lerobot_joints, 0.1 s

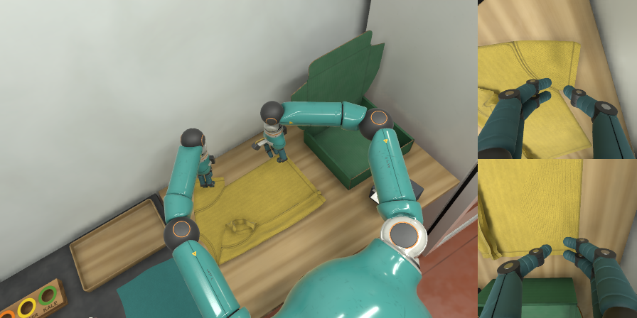R joints 120 62 -79 86 -78 91 -129, 580 -183 93, 0 1 -100, 100 -1 0, 17, tips 0 -18 145, 12 17 147, -12 16 147. L joints 127 32 -88 45 -74 90 7, 657 54 81, 0 0 -100, 84 -54 0, 18, tips 0 18 145, 12 -17 146, -12 -17 147. Torso joints 366. Base. Camera -40 184 1189, 52 -19 -83, -54 -83 -15
{"right_j1.pos": 120.5, "right_j2.pos": 62.4, "right_j3.pos": -79.1, "right_j4.pos": 85.5, "right_j5.pos": -78.1, "right_j6.pos": 91.4, "right_j7.pos": -129.4, "right_grip.pos": 14, "right_thumb_x.pos": 0.0, "right_thumb_y.pos": -17.6, "right_thumb_z.pos": 145.1, "right_index_x.pos": 11.5, "right_index_y.pos": 17.1, "right_index_z.pos": 146.6, "right_middle_x.pos": -11.5, "right_middle_y.pos": 16.5, "right_middle_z.pos": 146.5, "left_j1.pos": 127.3, "left_j2.pos": 31.8, "left_j3.pos": -88.5, "left_j4.pos": 45.4, "left_j5.pos": -73.9, "left_j6.pos": 89.8, "left_j7.pos": 7.5, "left_grip.pos": 14, "left_thumb_x.pos": 0.0, "left_thumb_y.pos": 18.1, "left_thumb_z.pos": 145.4, "left_index_x.pos": 11.5, "left_index_y.pos": -17.0, "left_index_z.pos": 146.4, "left_middle_x.pos": -11.5, "left_middle_y.pos": -17.0, "left_middle_z.pos": 146.8, "t1.pos": 365.6, "forward.pos": 0.0, "left.pos": 0.0, "turn_left.pos": 0.0}

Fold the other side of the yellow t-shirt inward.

{"right_j1.pos": 120.6, "right_j2.pos": 63.0, "right_j3.pos": -79.0, "right_j4.pos": 86.6, "right_j5.pos": -78.1, "right_j6.pos": 91.4, "right_j7.pos": -128.9, "right_grip.pos": 14, "right_thumb_x.pos": 0.0, "right_thumb_y.pos": -17.9, "right_thumb_z.pos": 145.2, "right_index_x.pos": 11.5, "right_index_y.pos": 17.5, "right_index_z.pos": 146.7, "right_middle_x.pos": -11.5, "right_middle_y.pos": 16.8, "right_middle_z.pos": 146.7, "left_j1.pos": 127.5, "left_j2.pos": 32.7, "left_j3.pos": -88.4, "left_j4.pos": 47.5, "left_j5.pos": -73.9, "left_j6.pos": 89.6, "left_j7.pos": 8.6, "left_grip.pos": 15, "left_thumb_x.pos": 0.0, "left_thumb_y.pos": 18.4, "left_thumb_z.pos": 145.5, "left_index_x.pos": 11.5, "left_index_y.pos": -17.2, "left_index_z.pos": 146.7, "left_middle_x.pos": -11.5, "left_middle_y.pos": -17.4, "left_middle_z.pos": 146.9, "t1.pos": 365.6, "forward.pos": 26.3, "left.pos": 0.0, "turn_left.pos": 0.0}
